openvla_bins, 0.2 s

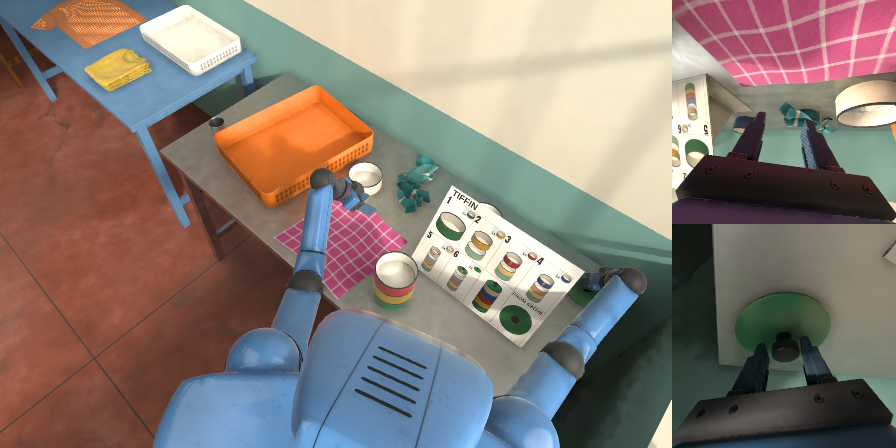R 792 190 1408, 10 18 98, -98 -17 13, 44. L 103 -66 1483, 63 27 72, -31 -77 55, 49. Base. Camera 1298, -1 -58 -81

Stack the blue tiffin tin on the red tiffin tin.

128 130 131 128 127 128 30 128 128 128 128 128 128 132 128 128 128
